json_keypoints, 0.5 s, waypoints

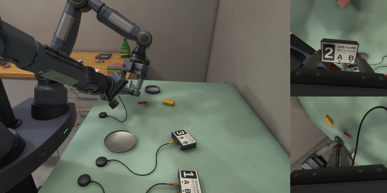R 425 174 120, 36 79 -50, -64 -18 -75, 8. L 412 216 106, -22 -45 -87, 90 -43 0, 84. Camera 640 -515 467, -18 87 -46, 98 21 1
{"right": {"points": [380.9, 80.1, 179.9, 433.4, 176.9, 130.3, 415.7, 172.0, 109.7]}, "left": {"points": [437.6, 270.1, 210.0, 458.9, 193.7, 105.9, 364.5, 238.2, 106.2]}}

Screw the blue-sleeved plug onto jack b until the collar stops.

{"right": {"points": [380.5, 79.8, 179.9, 438.2, 177.9, 136.3, 411.1, 170.3, 104.2]}, "left": {"points": [437.2, 270.8, 210.6, 453.0, 197.0, 106.6, 369.8, 236.3, 106.8]}}
